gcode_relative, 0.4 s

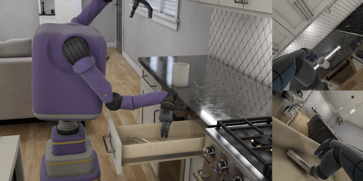R 452 -399 87, -18 -18 -97, -47 -85 24, 34, tips 17 16 106, 26 65 106, 7 65 106. L 413 -23 599, 0 0 -100, -100 0 0, 83, tips 17 11 104, 26 -92 107, 7 -92 107. Camera -6 -1653 777, 23 91 -34, 97 -23 2

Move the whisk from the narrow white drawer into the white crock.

T1 G91 G1 X-4.9 Y1.8 Z-4.8 A-0.1 B0.7 C-1.3 S34.1
T2 G91 G1 X0.0 Y-0.1 Z0.0
